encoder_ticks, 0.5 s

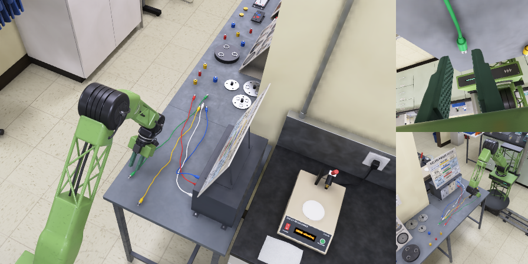R joints 0 41 108 5 69 5, 676 22 35, -61 9 -79, -15 -99 1, 25. Torso joints 575. Base. Camera -77 -550 1509, 57 21 -79, 41 -91 5
2047,2515,3277,2108,2831,2108,25,575,0,0,2048

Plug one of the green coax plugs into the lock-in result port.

2055,2527,3319,2136,2774,2114,23,575,0,0,2048
